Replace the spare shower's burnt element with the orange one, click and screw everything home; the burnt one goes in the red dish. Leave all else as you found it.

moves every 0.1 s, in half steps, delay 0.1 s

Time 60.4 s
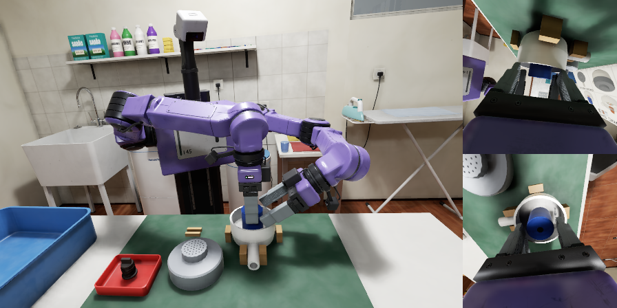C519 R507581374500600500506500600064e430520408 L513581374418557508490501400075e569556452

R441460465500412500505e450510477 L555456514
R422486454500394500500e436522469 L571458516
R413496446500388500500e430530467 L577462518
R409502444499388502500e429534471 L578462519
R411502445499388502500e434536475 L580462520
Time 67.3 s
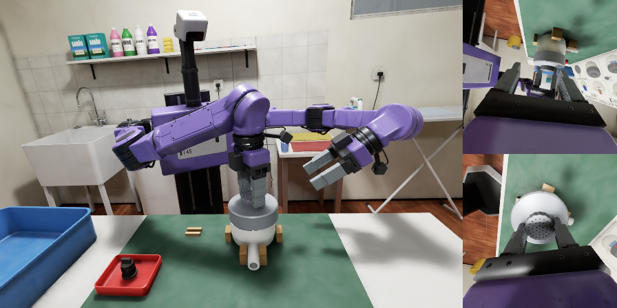C519 R507573374500600500542500409054e433546402 L543564381418557508490500400075e576545459

hold
hold
hold
hold
R498506499500520500500
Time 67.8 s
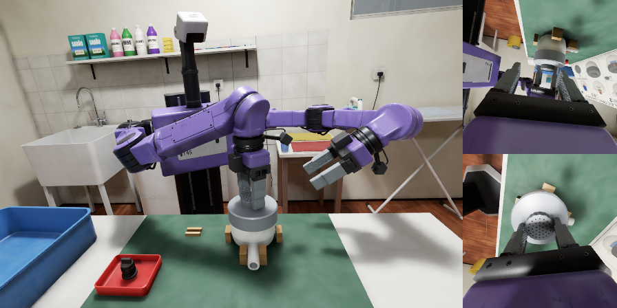C519 R507574374500600500542500409054e433547402 L543564381418557508490500400075e575545459

R498506499500546500500
R498504499500580500500
R500504500500604500500e490476497
R501504498499618502500
R501504498500620503500
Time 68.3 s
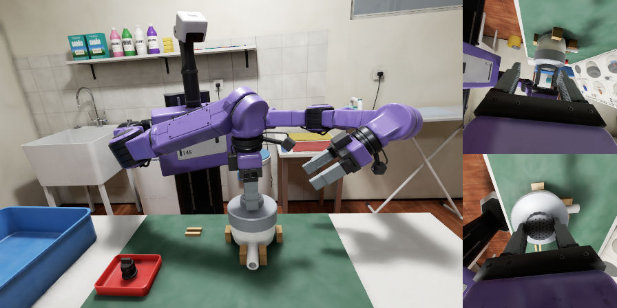C519 R506574374501600500491500400054e431544402 L543564381418557508490500400075e575545459

R501504498502622501500e493468502
R500504497500622500500
R500504497500622500500
R500504497500622500500e496470505
R501504498502622501500
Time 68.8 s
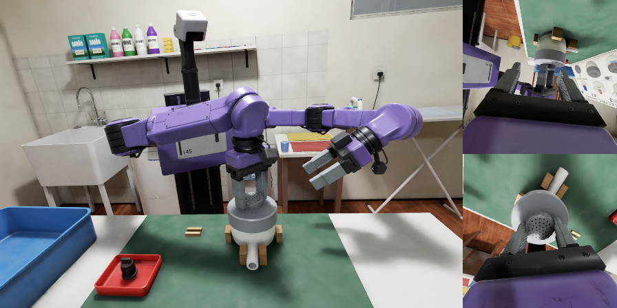C519 R507574374501600500412501452054e429536402 L543564381418557508490500400075e576545459

R501504498502622501500
R500504497500622500500e497472508
R500504497500622500500
R500504497500622500500
R500504497500622500500e504470511
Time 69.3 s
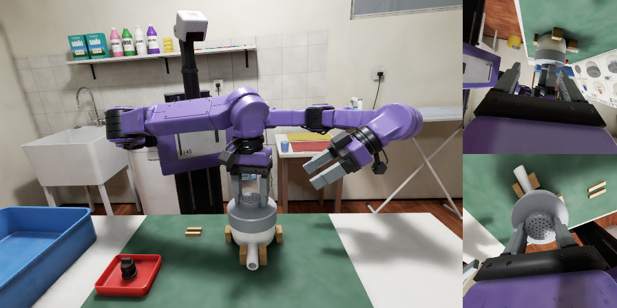C519 R507574374500600500411500546054e429529404 L543564381418557508490500400075e576545459

R500504497500622500500
R500502497500622500500
R498502499500622500500e505472514
R498502499499622502500
R498502499499620502500
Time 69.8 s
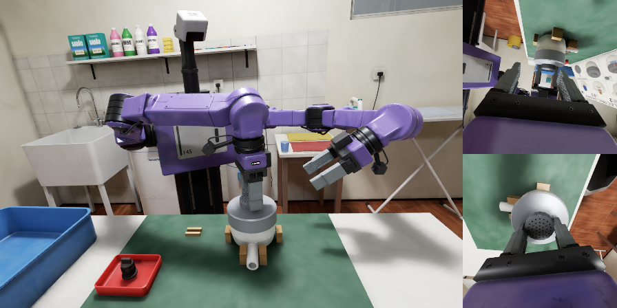C519 R507574374501600500489500599054e430521407 L543564381418557508490500400075e576545459

R498502499500620500500e511472518
R498502499500622500500
R498502499500622500500
R498502499500622500500e513478520
R499502502499622502500
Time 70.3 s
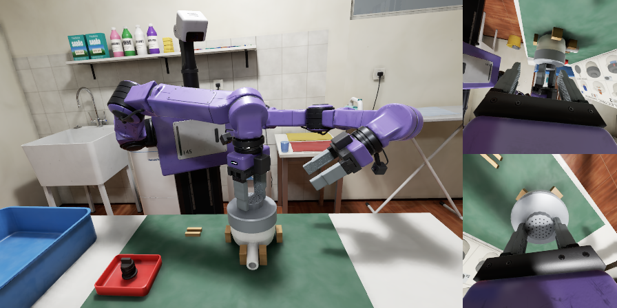C519 R507574374501600500576499565054e432515412 L543564381418557508490500400075e576545459

R499502502500622500500
R499502502500620500500e516480522
R499500502500620500500
R500500500500622500500
R500500500500622500500
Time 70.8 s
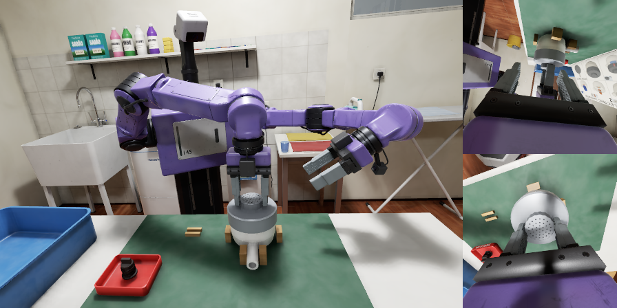C519 R507574374500600500596500473054e435510417 L543564381418557508490500400075e576545459

R500500500500622500500e518486523
R500500500499622502500
R500500500499614502500
R500500500499578502500
hold
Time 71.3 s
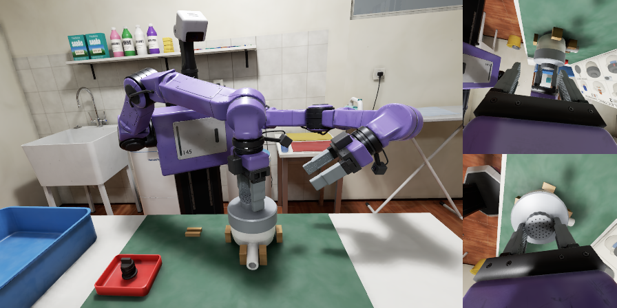C519 R507575374500600501534501406054e440507423 L543564381418557508490500400075e576545459

hold
hold
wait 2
R501500498500500500512
hold
hold
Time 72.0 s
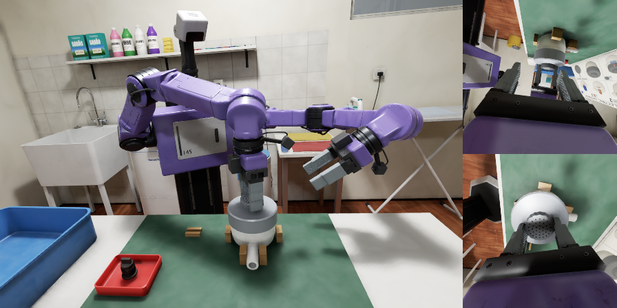C519 R507575374500600500526500404054e441507424 L543564381418557508490500400075e576545459

hold
R499500502498476499500
R499500502498434499500
R499500502500396500500e479508474
R500500500500378500500
